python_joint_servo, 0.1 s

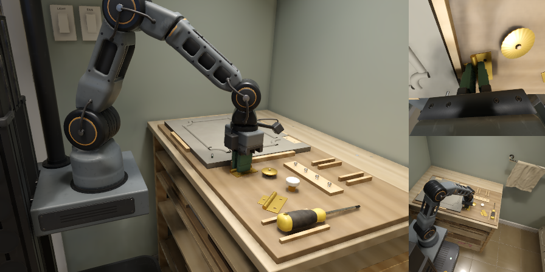R joints 30 16 114 0 50 -39, 408 -202 30, -1 0 -100, 16 -99 0, 9. Torso joints 352. Base. Camera 50 -822 362, 36 87 -33, 93 -37 1
arm.servo_j([0.525, 0.286, 1.982, -0.003, 0.881, -0.684])
arm.gripper.move(0.009)
torso.move(0.352)
base.move(0.000, 0.000, 0.000)

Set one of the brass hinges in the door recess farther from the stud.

arm.servo_j([0.526, 0.282, 1.977, -0.002, 0.893, -0.685])
arm.gripper.move(0.000)
